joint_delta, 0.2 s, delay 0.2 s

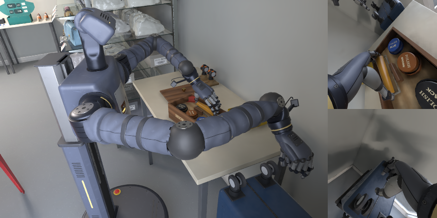R joints 98 30 -100 67 -118 88 -89, 700 -280 147, 0 0 -100, 60 -80 0, 30, tips 15 16 124, 15 78 126, 6 44 74, -10 40 66, -22 39 60. L joints 101 65 -110 127 64 -43 13, 483 191 88, 23 12 -96, -58 82 -3, 96, tips 15 23 117, 21 -118 117, 4 -118 120, -13 -110 120, -28 -106 101. Torso joints 631. Base. Camera 352 -819 727, -7 84 -53, 100 4 -6

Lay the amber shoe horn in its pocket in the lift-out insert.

R500500500500500500500501t500500500m500500500r500500500l500500500 L477499496496471515512500t499497501i499510504m500507502l500499499 B500500500
